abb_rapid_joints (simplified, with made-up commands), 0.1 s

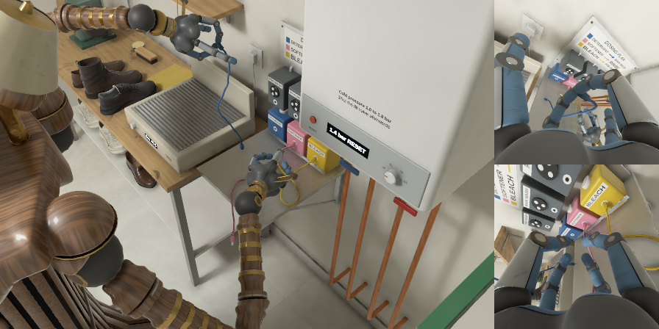R joints 50 46 -93 120 14 -40 -127, 730 65 1003, 73 64 -26, -39 8 -92, 36, tips 0 -28 179, 28 0 179, 0 28 179, -28 0 179. L joints 86 103 -67 131 -110 60 55, 684 368 1326, 84 -5 -54, 53 -5 84, 0, tips 0 9 161, 115 0 178, 1 -10 161, -115 0 177. Torso joints 308. Base. Camera 144 -917 2115, 31 64 -70, 88 -47 -4
T_ROB_R: MoveAbsJ [50.3,46.0,-92.7,119.9,14.0,-40.0,-127.2], v10, fine, tool0;
T_ROB_R: g_MoveTo 36.2;
T_ROB_R: Set_thumb [0.0,-28.0,178.7];
T_ROB_R: Set_index [27.8,0.4,178.7];
T_ROB_R: Set_middle [0.0,27.8,178.8];
T_ROB_R: Set_ring [-27.8,-0.5,178.8];
T_ROB_L: MoveAbsJ [85.6,103.3,-66.7,130.9,-109.6,59.8,55.2], v10, fine, tool0;
T_ROB_L: g_MoveTo 0.0;
T_ROB_L: Set_thumb [0.0,9.3,160.8];
T_ROB_L: Set_index [114.9,0.4,177.5];
T_ROB_L: Set_middle [0.9,-10.2,161.0];
T_ROB_L: Set_ring [-115.2,-0.2,177.5];
Set_torso [307.6];
Set_base [0.0,0.0,0.0];

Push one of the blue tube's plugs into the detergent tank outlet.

T_ROB_R: MoveAbsJ [50.2,45.9,-92.7,119.8,14.0,-40.0,-127.2], v10, fine, tool0;
T_ROB_R: g_MoveTo 36.3;
T_ROB_R: Set_thumb [0.0,-28.0,178.5];
T_ROB_R: Set_index [27.8,0.4,178.8];
T_ROB_R: Set_middle [0.0,27.5,178.2];
T_ROB_R: Set_ring [-27.7,-0.4,178.8];
T_ROB_L: MoveAbsJ [89.3,96.5,-64.9,130.0,-107.1,48.9,41.3], v300, fine, tool0;
T_ROB_L: Set_thumb [0.0,-11.3,140.7];
T_ROB_L: Set_index [114.8,0.3,177.6];
T_ROB_L: Set_middle [-0.1,20.9,128.8];
T_ROB_L: Set_ring [-115.1,-0.2,177.5];
Set_base [-0.1,0.0,0.0];
